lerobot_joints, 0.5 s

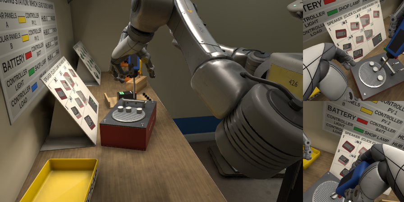R joints 86 65 -45 118 81 -88 76, 625 -159 1137, 0 25 -97, 100 0 0, 35, tips 15 26 134, 24 77 135, 7 78 135, -12 77 131. L joints 85 47 -43 106 90 -83 73, 616 5 1107, -32 -40 -86, -93 29 22, 81, tips 11 -2 134, 26 -100 135, 7 -100 135, -11 -44 71. Torso joints 580. Base. Camera 615 645 1271, -7 -93 -36, -100 6 2
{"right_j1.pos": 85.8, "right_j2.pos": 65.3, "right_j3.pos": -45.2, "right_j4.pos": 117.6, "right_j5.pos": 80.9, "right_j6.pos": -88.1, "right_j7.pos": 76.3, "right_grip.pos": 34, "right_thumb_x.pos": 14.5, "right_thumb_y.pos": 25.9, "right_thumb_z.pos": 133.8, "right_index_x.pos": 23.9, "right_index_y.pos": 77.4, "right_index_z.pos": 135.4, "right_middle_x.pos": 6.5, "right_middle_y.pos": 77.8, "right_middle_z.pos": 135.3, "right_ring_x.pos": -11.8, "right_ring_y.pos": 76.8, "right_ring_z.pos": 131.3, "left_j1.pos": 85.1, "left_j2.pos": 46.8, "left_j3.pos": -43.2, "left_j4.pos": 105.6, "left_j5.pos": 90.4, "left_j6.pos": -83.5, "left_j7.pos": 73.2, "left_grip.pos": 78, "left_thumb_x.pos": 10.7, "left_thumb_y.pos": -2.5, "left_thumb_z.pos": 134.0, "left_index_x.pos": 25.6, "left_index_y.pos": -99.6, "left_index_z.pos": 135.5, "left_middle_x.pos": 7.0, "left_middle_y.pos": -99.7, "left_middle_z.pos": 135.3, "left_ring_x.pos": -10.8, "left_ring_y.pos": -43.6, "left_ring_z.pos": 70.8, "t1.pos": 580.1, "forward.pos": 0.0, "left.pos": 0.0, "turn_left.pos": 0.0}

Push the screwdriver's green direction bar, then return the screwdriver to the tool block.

{"right_j1.pos": 85.8, "right_j2.pos": 65.3, "right_j3.pos": -45.1, "right_j4.pos": 117.5, "right_j5.pos": 80.9, "right_j6.pos": -88.1, "right_j7.pos": 76.3, "right_grip.pos": 20, "right_thumb_x.pos": 20.5, "right_thumb_y.pos": 69.9, "right_thumb_z.pos": 114.8, "right_index_x.pos": 22.8, "right_index_y.pos": 50.4, "right_index_z.pos": 126.5, "right_middle_x.pos": 5.6, "right_middle_y.pos": 64.1, "right_middle_z.pos": 130.1, "right_ring_x.pos": -10.9, "right_ring_y.pos": 70.0, "right_ring_z.pos": 129.5, "left_j1.pos": 86.9, "left_j2.pos": 41.7, "left_j3.pos": -44.8, "left_j4.pos": 100.8, "left_j5.pos": 90.5, "left_j6.pos": -80.6, "left_j7.pos": 81.5, "left_grip.pos": 91, "left_thumb_x.pos": 10.0, "left_thumb_y.pos": 3.7, "left_thumb_z.pos": 134.0, "left_index_x.pos": 25.6, "left_index_y.pos": -106.9, "left_index_z.pos": 135.5, "left_middle_x.pos": 7.0, "left_middle_y.pos": -106.8, "left_middle_z.pos": 135.3, "left_ring_x.pos": -10.8, "left_ring_y.pos": -43.6, "left_ring_z.pos": 70.9, "t1.pos": 580.4, "forward.pos": 0.0, "left.pos": 0.0, "turn_left.pos": 0.0}
